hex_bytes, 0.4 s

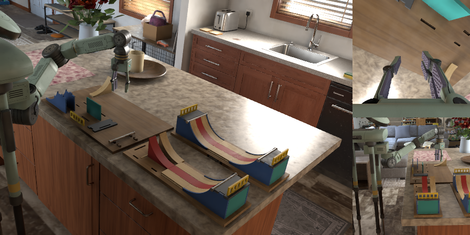R -201 702 1626, 0 100 0, -96 0 27, 50. Base. Camera 837, 5 46 89, 99 -10 0

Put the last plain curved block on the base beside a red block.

50DBB881F80380EAD6948800800800
